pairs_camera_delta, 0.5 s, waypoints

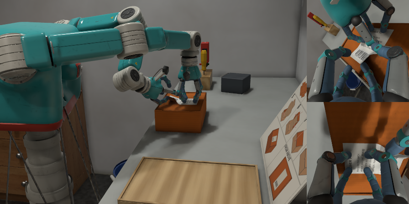R 138 -14 1221, 6 95 30, -53 -22 82, 39, tips 0 -26 123, 26 0 123, 0 27 123, -26 0 123. L 51 -33 1204, 63 18 75, 75 10 -66, 56, tips 0 43 123, 27 0 123, 0 -27 123, -17 0 123. Base. Camera 447, -4 -95 -30

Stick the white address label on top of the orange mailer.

R: position x=+0 y=+8 z=+2 rotation rx=+0.2 ry=-0.4 rz=+0.3 grip=+4 thumb thumb_x=+0 thumb_y=-3 thumb_z=+2 index index_x=+2 index_y=+0 index_z=+1 middle middle_x=+0 middle_y=+0 middle_z=+0 ring ring_x=-2 ring_y=+0 ring_z=+1 | L: position x=+1 y=+0 z=+1 rotation rx=+0.0 ry=-0.2 rz=+0.0 grip=-22 thumb thumb_x=+0 thumb_y=-11 thumb_z=-1 index index_x=-6 index_y=+0 index_z=-2 middle middle_x=+0 middle_y=+6 middle_z=-2 ring ring_x=-4 ring_y=+0 ring_z=-2 | base forward=+0 left=+0 turn_left=+0.0
